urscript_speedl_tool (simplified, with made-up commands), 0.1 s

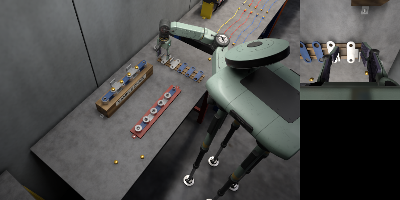R 90 1166 1211, 1 100 -1, -79 1 61, 63. Base. Camera 1259, 0 81 58, 100 0 0

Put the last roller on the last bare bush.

speedl(in_tool([-0.141, 0.183, 0.013, 0.00, 0.00, 0.00]), a=5)
rq_move(122)
set_base([0.000, 0.000, 0.00])
